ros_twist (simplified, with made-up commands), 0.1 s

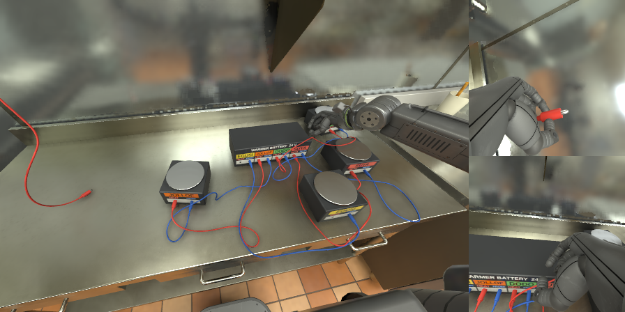R 561 -356 211, 20 50 -84, 94 -34 2, 9, tips 14 24 91, 15 55 92, 5 37 63, -8 34 55, -18 33 49. L 603 395 678, 82 -54 20, -57 -71 42, 3, tips 13 -28 90, 15 -48 91, 5 -38 53, -9 -36 47, -18 -35 43. Base. Head -10 45. Camera 133 -14 566, 70 -12 -71, -17 -98 0

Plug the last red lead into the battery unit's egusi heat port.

right_twist: {linear: {x: 0.000, y: 0.000, z: 0.000}, angular: {x: 0.00, y: 0.00, z: 0.00}}
right_gripper: {position: 0.009}
right_thumb: {thumb_x: 0.000, thumb_y: 0.000, thumb_z: 0.000}
right_index: {index_x: 0.000, index_y: 0.000, index_z: 0.000}
right_middle: {middle_x: 0.000, middle_y: 0.000, middle_z: 0.000}
right_ring: {ring_x: 0.000, ring_y: 0.000, ring_z: 0.000}
right_little: {little_x: 0.000, little_y: 0.000, little_z: 0.000}
left_twist: {linear: {x: 0.053, y: -0.149, z: -0.223}, angular: {x: -0.07, y: 0.54, z: -0.14}}
left_gripper: {position: 0.000}
left_thumb: {thumb_x: 0.000, thumb_y: 0.000, thumb_z: 0.000}
left_index: {index_x: 0.000, index_y: 0.000, index_z: 0.000}
left_middle: {middle_x: 0.000, middle_y: 0.000, middle_z: 0.000}
left_ring: {ring_x: 0.000, ring_y: 0.000, ring_z: 0.000}
left_little: {little_x: 0.000, little_y: 0.000, little_z: 0.000}
cmd_vel: {linear: {x: 0.000, y: 0.000}, angular: {z: 0.00}}
head: {pan: 0.00, tilt: 0.00}
